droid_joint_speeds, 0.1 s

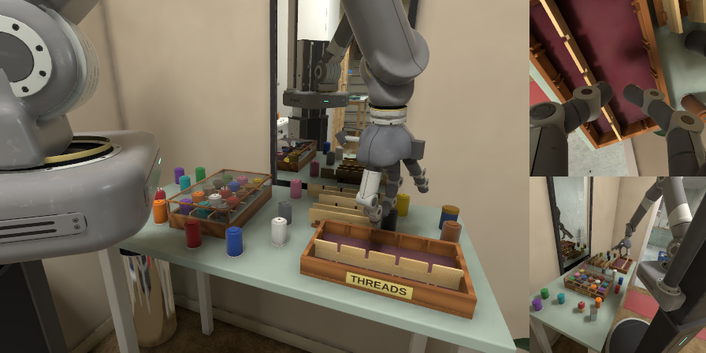R joints -6 32 1 113 -5 34 -32, 573 74 120, 8 5 -100, 88 46 9, 11, tips 0 -18 175, 30 124 157, 0 16 178, -30 124 157. Torso joints 787. Base. Camera 222 -392 375, 23 92 -32, 97 -24 -1

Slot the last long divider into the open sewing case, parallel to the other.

[-0.37, 0.06, -0.24, -0.12, 0.10, 0.07, 0.73, 0.93, 0.000, 0.000, 0.000, 0.000, 0.000, 0.000, 0.000, 0.000, 0.000, 0.000, 0.000, 0.000, 0.000, 0.000, 0.000, 0.00]
